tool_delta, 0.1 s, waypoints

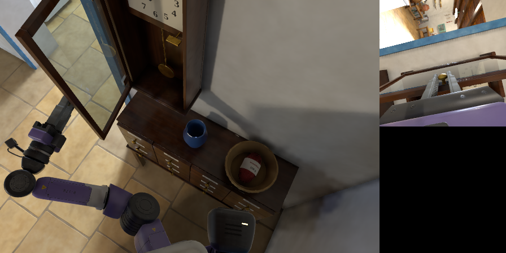R -362 771 391, 33 1 95, 0 -100 2, 27. Camera 2191, 1 92 38, 100 -2 0

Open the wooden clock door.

R502504500498500500525
